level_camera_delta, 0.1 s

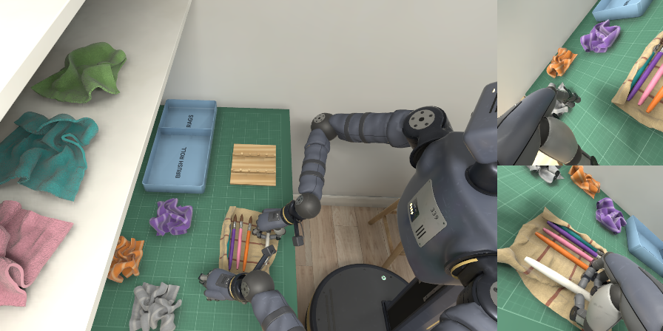R 63 1042 540, 0 100 0, -99 0 15, 1, tips 18 34 106, 19 57 108, 7 45 64, -10 42 58, -22 41 53. L -64 965 341, 0 100 0, 89 0 -46, 96, tips 15 12 123, 24 -106 124, 7 -106 125, -10 -40 66, -21 -39 60. Base. Camera 1840, 0 78 63, 100 0 0

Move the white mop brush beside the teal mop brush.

R496500500501500501499t500504498i500496498m500500500r500500500l501500501 L500500500t500500500i500500500m500500500r500500500l501500499 B500500500
